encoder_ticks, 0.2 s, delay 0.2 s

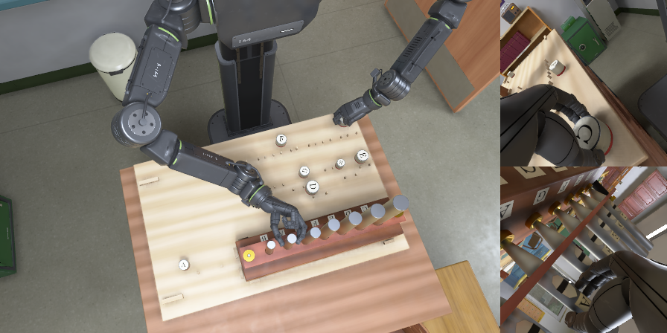R joints 87 36 -124 97 -48 -47 52, 649 -94 195, 99 -12 -1, 12 99 1, 27, tips 13 19 104, 20 59 106, 5 58 105, -8 34 53, -18 33 48. L joints 69 77 -110 124 98 -34 -61, 306 220 35, 0 0 -100, -1 100 0, 36, tips 13 -14 104, 20 -62 105, 6 -62 105, -8 -34 48, -18 -34 44. Torso joints 873. Base. Camera 753 -219 1133, -32 8 -94, 27 96 -1
3036,2454,637,3148,1500,1510,2639,27,13,19,104,20,59,106,5,58,105,-8,34,53,-18,33,48,2834,2927,794,3455,3161,1660,1357,36,13,-14,104,20,-62,105,6,-62,105,-8,-34,48,-18,-34,44,873,0,0,2048

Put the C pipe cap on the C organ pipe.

3037,2469,634,3194,1514,1487,2608,27,13,19,104,20,59,106,6,59,105,-8,34,53,-18,33,48,2853,2946,807,3479,3163,1635,1376,21,15,-37,99,19,-51,103,5,-51,102,-9,-36,47,-18,-34,43,873,0,0,2048
